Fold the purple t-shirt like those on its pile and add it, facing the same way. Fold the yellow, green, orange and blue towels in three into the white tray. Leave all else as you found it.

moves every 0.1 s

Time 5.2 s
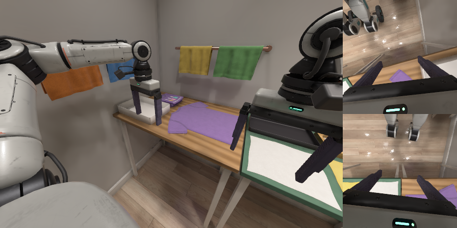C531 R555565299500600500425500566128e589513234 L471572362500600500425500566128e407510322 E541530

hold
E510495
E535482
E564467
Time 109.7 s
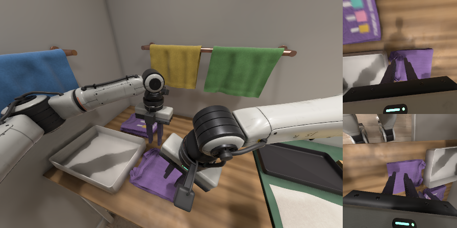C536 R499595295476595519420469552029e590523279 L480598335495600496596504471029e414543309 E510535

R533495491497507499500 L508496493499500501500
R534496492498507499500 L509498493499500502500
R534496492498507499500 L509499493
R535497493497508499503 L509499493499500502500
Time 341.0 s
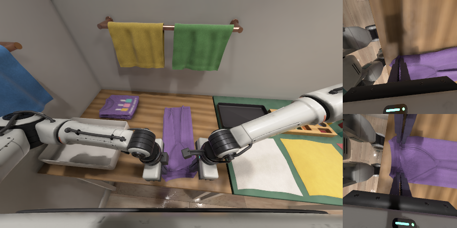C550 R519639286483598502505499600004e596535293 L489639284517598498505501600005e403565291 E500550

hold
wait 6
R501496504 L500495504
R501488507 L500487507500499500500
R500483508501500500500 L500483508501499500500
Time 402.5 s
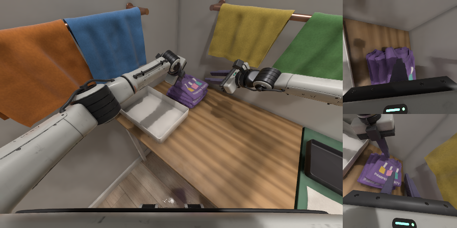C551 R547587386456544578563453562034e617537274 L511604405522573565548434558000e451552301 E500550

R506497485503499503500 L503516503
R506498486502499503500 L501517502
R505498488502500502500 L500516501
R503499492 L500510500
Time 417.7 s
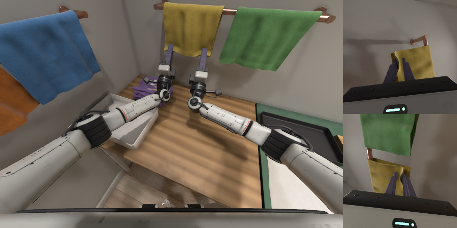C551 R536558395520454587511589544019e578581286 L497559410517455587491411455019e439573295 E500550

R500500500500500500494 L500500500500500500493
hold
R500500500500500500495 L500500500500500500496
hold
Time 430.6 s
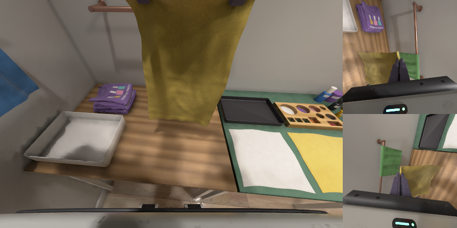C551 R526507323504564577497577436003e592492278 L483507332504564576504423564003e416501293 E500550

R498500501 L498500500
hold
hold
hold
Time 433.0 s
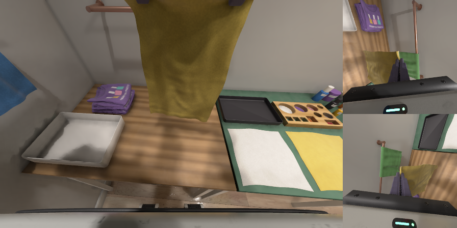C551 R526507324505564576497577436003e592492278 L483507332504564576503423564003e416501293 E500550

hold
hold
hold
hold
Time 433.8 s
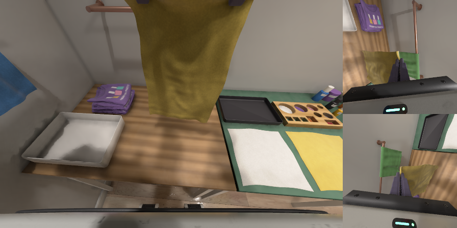C551 R526507324505564576497577436003e592492278 L483507332504564576503423564003e416501293 E500550

hold
hold
hold
hold
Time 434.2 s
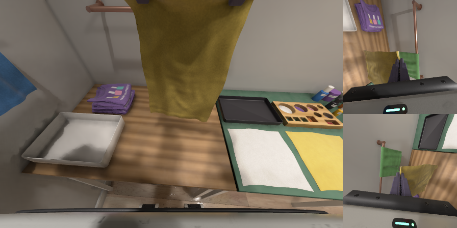C551 R526507324505564576497577436003e592492278 L483507332504564576503423564003e416501293 E500550

hold
hold
hold
hold
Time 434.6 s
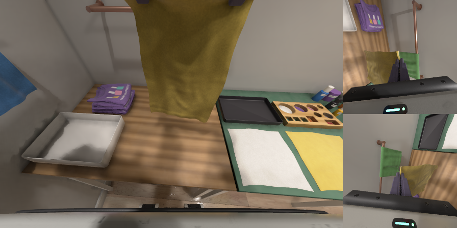C551 R526507324505564576497577436003e592492278 L483507332504564576503423564003e416501293 E500550

hold
hold
hold
hold
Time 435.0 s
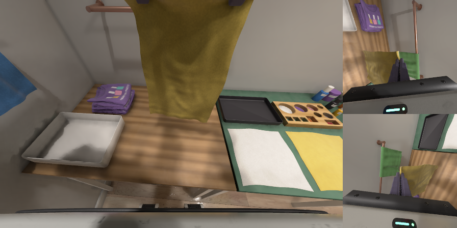C551 R526507324505564576497577436003e592492278 L483507332504564576503423564003e416501293 E500550

hold
R500500501 L500500501
R499502508501499501500e504499497 L499502506501501500500e493499497
R499504515e507498494 L497504513501501499500e486498494
R499505517502498501500e508499493 L496505516502501499500e484498493
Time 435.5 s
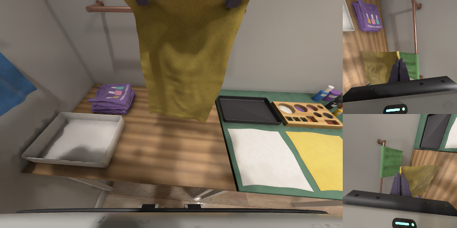C551 R525509328503563577497577437003e593491277 L482509336505563577503423563003e413501292 E500550

R498505518502498502500e508500494 L497505516502502499500e485498493
R499505519502498502500e507504498 L498505516502502498500e486499493
R500506520503498502500 L498506516502502498500e487500494
R500507520503498502500 L498507517502502499500e490503497
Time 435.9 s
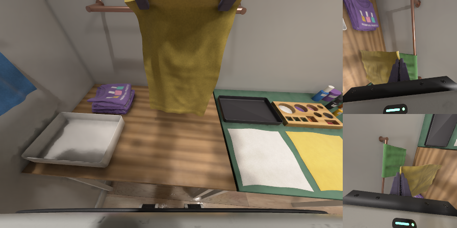C551 R525511337499561580497580439003e596493276 L481511343509561579503421561003e407500289 E500550

R500508520502498501500 L499508517502502499500
R501508521502499501500 L500509518502502498500
R502509523502499502500 L501509520
R502509525 L501509522501502499500
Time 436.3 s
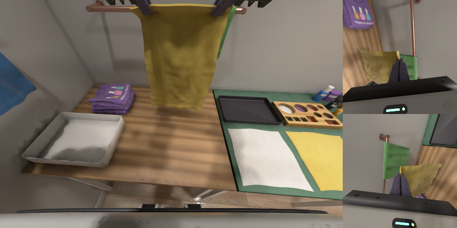C551 R525515347496559581497581441003e598498278 L481515352512559580503419559003e405504290 E500550

R502510526501500501500 L502510523
R502511526 L500511522501502500500
R502513524 L501512521502503499500
R501514518501501501500 L501514516502503499500
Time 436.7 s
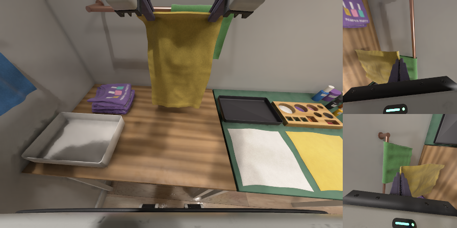C551 R526521358496558581496581442003e598502282 L482521361516558580504418558003e404510292 E500550

R501516512 L500517510501502499500
R501521505501500501500 L500521505500502499500
R501525501499499502500 L500525501498502499500
R500525496497498502500 L500525496497501500500
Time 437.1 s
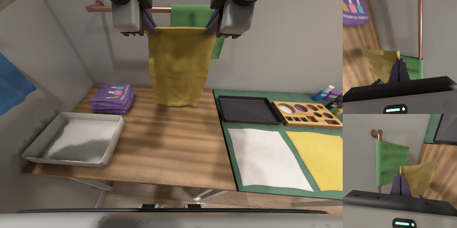C551 R526530360494559581495581441003e599507283 L482531363519559579505419559003e401516293 E500550

R500522491496499501500 L499522491496501500500
R499519483495499501500 L498519482495501500500e491503496
R498517476495499501500 L497517475494501500500
R499517474494500501500 L498516474494501500500
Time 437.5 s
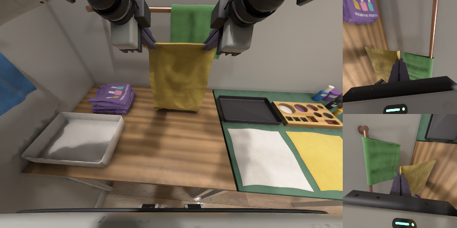C551 R526539351492564577495577436003e602511283 L482539355520564574505424564003e398518292 E500550

R499518475493500501500 L498518476493500501500
R499518477493500500500 L498518478493500501500
R499518478493501500500 L498517477493500501500
R498518477493501500500 L498518477493500501500
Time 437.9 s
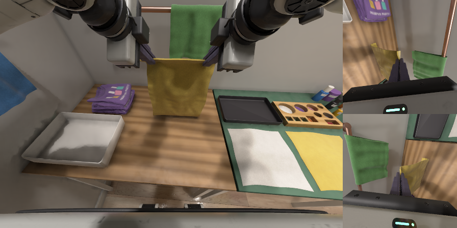C551 R525547341492571570494570429003e604512282 L481547344520571568506430571003e396520291 E500550

R498518477493500500500 L497518477493500501500
R499518477493500501500 L498518478493500500500
R499518478493500501500 L498518478493500500500
R499518479493500500500 L498518478493500501500
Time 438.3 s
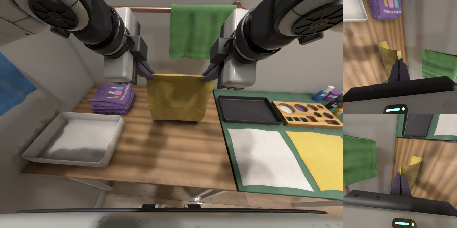C551 R524555331491577563493562422003e604514282 L480555334519577560506438578003e394522290 E500550

R499518479492500500500e500500500 L498518478493500501500
R498518478492500500500 L498519479492500501500
R499518479493500501500 L498519480492500501500
R499520480493500501500 L498519480492500501500
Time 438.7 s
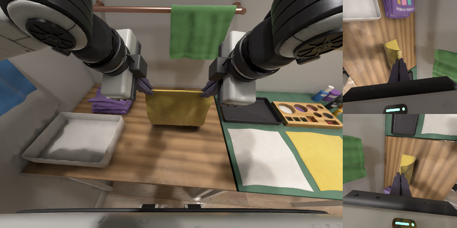C551 R523563321490583554493554416003e605515282 L479563325518584551507447584003e394524291 E500550

R499520481492500500500 L499519480493500501500e497502499
R499519481492500500500 L498519481493500501500e498502499
R499518481493500500500 L498518481493500500500
R499518482493500500500 L498518482493500500500
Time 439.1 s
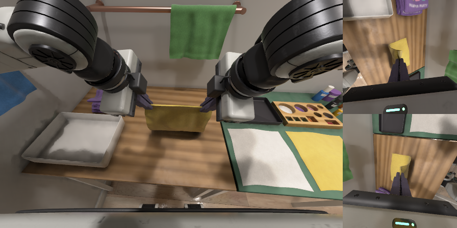C551 R523572313490589545492544411003e605517283 L478572316518589543507455589003e393526290 E500550

R498518482493500501500 L498518483493500501500
R499519482493500501500 L499519483493500501500
R499518484493500500500 L499518483493500501500
R499517485493500500500 L499517484493500501500
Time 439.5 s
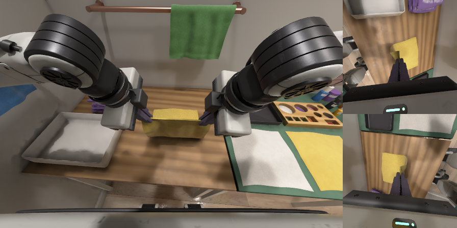C551 R522580306489593536492535407003e604521285 L478580309517593533508465593003e393530291 E500550

R499518485493500500500 L498517485493500501500
R499518485494500501500 L499517485493500500500
R499517485494500501500e501505500 L499517486494500500500
R499516486494500500500 L498517486494500501500
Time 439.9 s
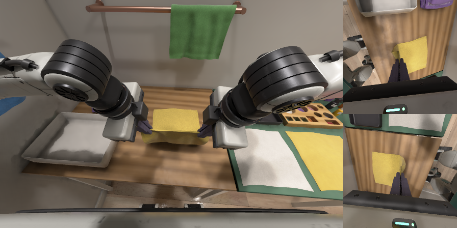C551 R521587299488596527492526404003e604524285 L477587302516596524508474596003e392533291 E500550

R500516487494500500500 L499516487494500501500
R499516488494500501500 L499515488494500500500
R499515488494500501500 L499515488494500500500
R500515488494500500500 L499515489495500501500
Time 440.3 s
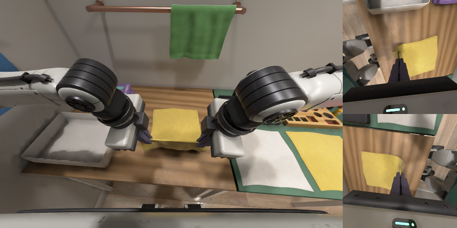C551 R521594293487597518491517402003e605528286 L477594297515598516508483598003e392537290 E500550

R500513490495500500500 L499514490495500501500
R500508494 L499508494
hold
R500500500
hold
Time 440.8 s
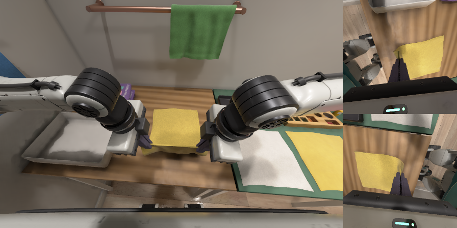C551 R521597291487598515491514401003e604530286 L477597295515598513508486599003e392540290 E500550

hold
R501506501497500500500 L500506501497500500500
R501512502494500500500 L501512502494500500500
R501513504493500501500 L501513504493500500500
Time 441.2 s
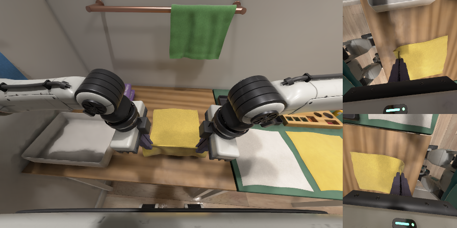C551 R521600292487599511492510401003e605532286 L477600295515599508508490599003e392541290 E500550

R501511506493500501500 L501512505493500501500
R501510508492500501500 L501510507493500501500
R501509510492500501500 L501509510492500501500
R501507513492500500500 L501508514491500500500
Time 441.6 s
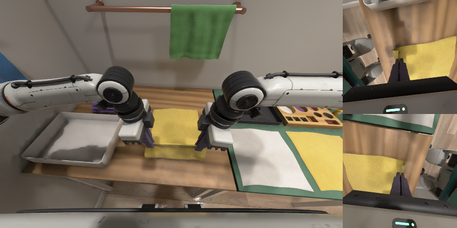C551 R521605296485599497492496400003e606536286 L477605299513599495508504600003e394544291 E500550

R501506516492500500500 L501506516491500500500
R501507518491500501500 L501506518492500501500
R502507518491500501500 L501507518492500501500
R502508517492500501500 L501509517492500501500
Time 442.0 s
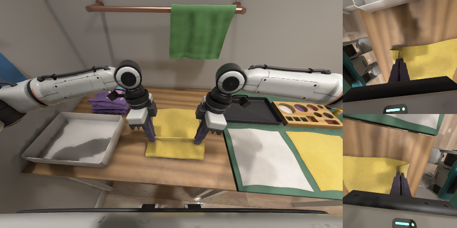C551 R522608304484597484492482402003e603539287 L478608307512597481509518598003e398547294 E500550

R501509517492500500500 L501509517492500501500
R501510516492500500500 L501509516493500501500e515503507
R501510516493500501500 L501510516493499501500e514502506
R502510515494500501500 L501510515493499500500
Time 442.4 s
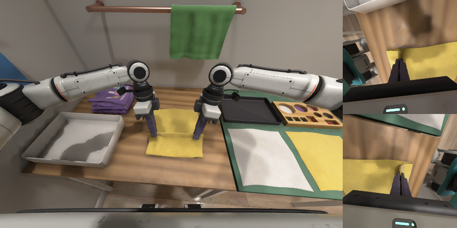C551 R522612310483595473492472404003e598542290 L479612314511595471508528596003e405549297 E500550

R501510514494500500500 L501511514493500500500
R501510513494500500500 L501511513494500501500
R501511512494500500500 L501510513495500501500
R501511511495500500500 L501510511496500501500
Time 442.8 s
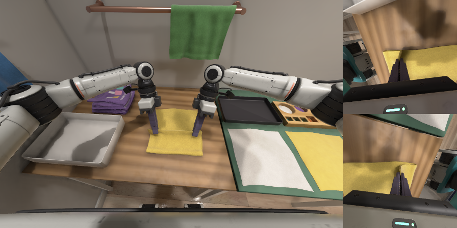C551 R523618317483591463493461408003e593546293 L479617320511591461508539592003e413551299 E500550

R501510510496500500500 L500511510496500500500
R501510509496500500500 L500510509496500500500
R501509508497500500500 L501509508497500501500
R500506505498500500500 L500506505
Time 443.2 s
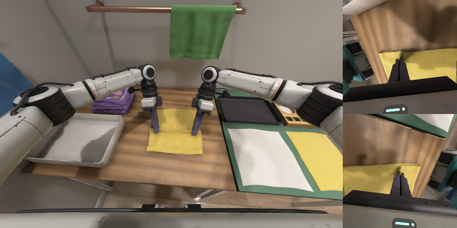C551 R523622320482589458493456410003e587549295 L479622324510589456507544590003e420554300 E500550

R500502501 L500502501500500500500
Re501496500
hold
hold
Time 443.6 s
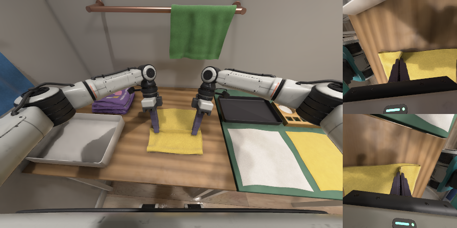C551 R523622320482589458493456410003e587549296 L479622324510589456508543590003e420554300 E500550

hold
hold
L499499500
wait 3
R500499500500500500517 L499499501499500500517
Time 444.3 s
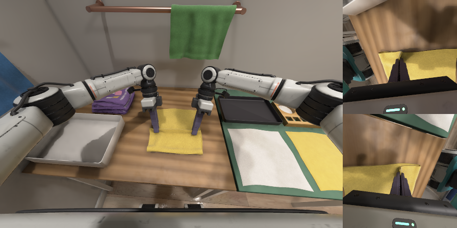C551 R523622320482589458493456410003e587548296 L479622324510589456508543590003e420554300 E500550

R500498501
L500498501500500500500
R501499502 L500498501
R500499505502500500500 L500499505502500500500
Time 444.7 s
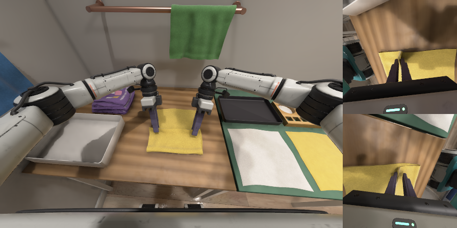C551 R523621321483589458493456410020e587548296 L479621324510589456507544590019e420553301 E500550

R500499509504500500500 L501500509504500500500
R501500512505500499500 L501500512505500500500
R502500514505500499500 L502500514505500499500
R502500516506500500500 L501500516506500499500
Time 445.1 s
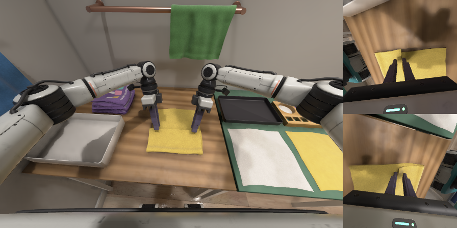C551 R524621326483592464493462408020e586547296 L480621329511592462508538592020e421552301 E500550

R502499517507500500503 L501499517507500500503
R502497518507500499500 L501497518507500500500
R502495518507500498504 L500495518507500500504e502490503
R502494518507500498500 L500494518508500501500
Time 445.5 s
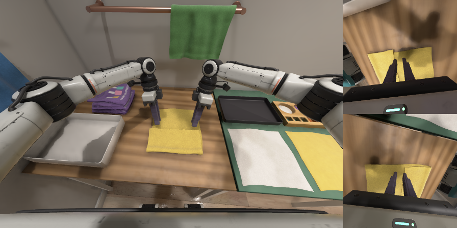C551 R525620334485595474492472404024e586545297 L480620337511595471508528596021e421550301 E500550

R502494518508500499500 L501494519508500501505
R502496519508500499500 L501496519507500500500
R502497520506500498504 L500497520507500500500
R501497520506500499500e493493504 L499498520507500500500
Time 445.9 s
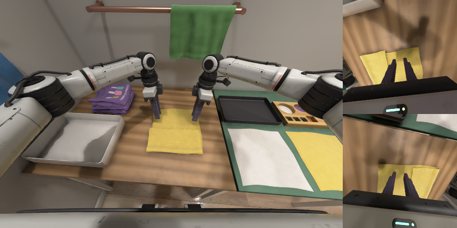C551 R526618342487598484492483402028e584543298 L480618346510598483508517598026e423547302 E500550

R501497519506500499500 L500498520506500500503
R502498518506500499500 L499498519506500500500
R502500517506499499500 L500499517506501500500
R501501515506500499500 L500501514506500500500
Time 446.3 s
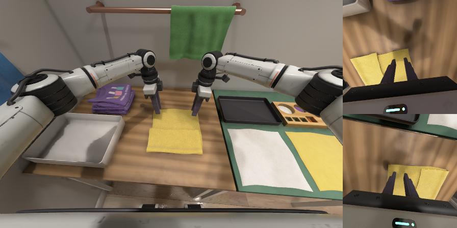C551 R527618350488599493492492401028e583542298 L480617354510599491508508599029e425546303 E500550

R502503512506500499500 L500503512505500500500
R502507510505500500500 L499508510504500500500
R502511508504500500500 L500511508504500500500
R501508504 L500507504503500500500
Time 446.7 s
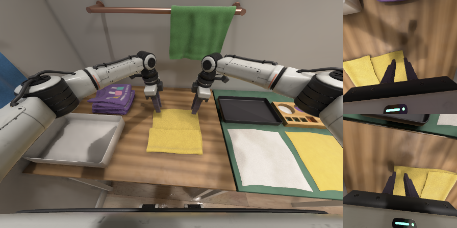C551 R527620355489599500492499400028e583543298 L480620359510599498508501600029e425548302 E500550

L500502501
R499500500
hold
hold
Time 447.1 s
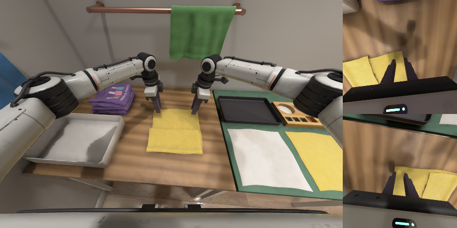C551 R527621355489599501492500400028e583544298 L480621359510599499508500600029e425548302 E500550

R500502500 L500502499
R500505501 L499505498
R500507501 L499507498
R500507501 L499507498
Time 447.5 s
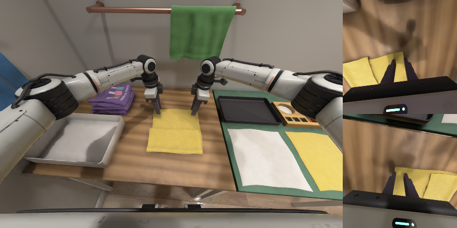C551 R527623356489599501492500400028e582545298 L480623358510599499508500600029e424549302 E500550

R501507501 L499507498
R501506501 L499506498
hold
R500501501 L500501500
hold
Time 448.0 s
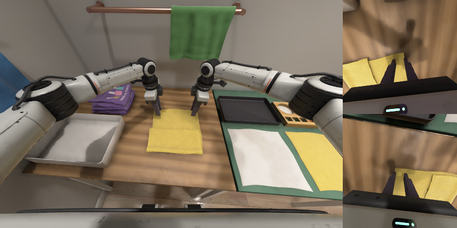C551 R527625356489599501492500400028e582546298 L479625358510599499508500600029e423550302 E500550

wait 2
R500501500 L500501500
R499503500 L500502500
R499503500 L500502500
R500503500 L500502500
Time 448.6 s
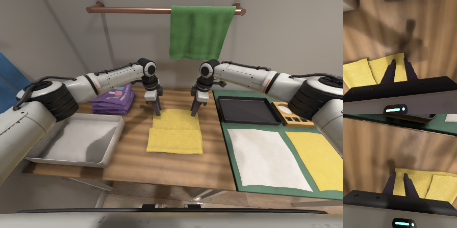C550 R527626356489599501492500400028e581546299 L479626358510599499508500600029e423550302 E500550

R500504500 L500503500
hold
L500503500
R499504500
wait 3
R500504499500500500497 L500503500500500500497
L500503499
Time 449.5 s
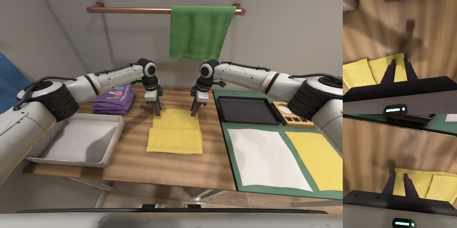C550 R527626357490599501492500400028e581546299 L479626358510599500508499600029e424551302 E500550

R499504498500500500494 L500503498499500500492
R499504497 L500504498
R500504497499500500494 L500503498500500500497
R500505498
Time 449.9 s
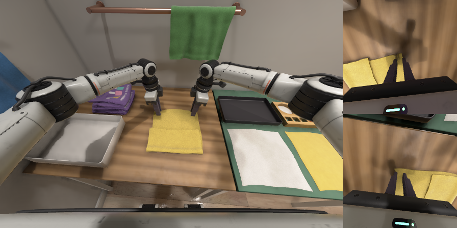C550 R527626356490599501492500400019e582546299 L479626357510599500508499600018e423551302 E500550

R500505498500500500497 L499504498500500500497
R500504497 L499504497
R500504497499500500495 L499504497499500500496
R500505497
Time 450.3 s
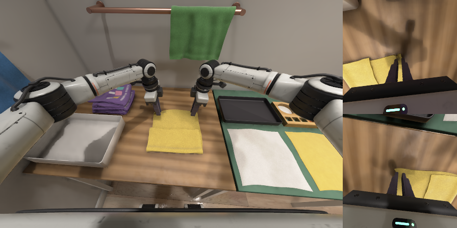C550 R527626355490599501492500400013e582546298 L479626357510599500508499600012e422551302 E500550

R500505498499500500497 L500504498499500500497
R500505497 L500503497
R500505497500500500496 L499504497499500500497
R500505496 L499504497
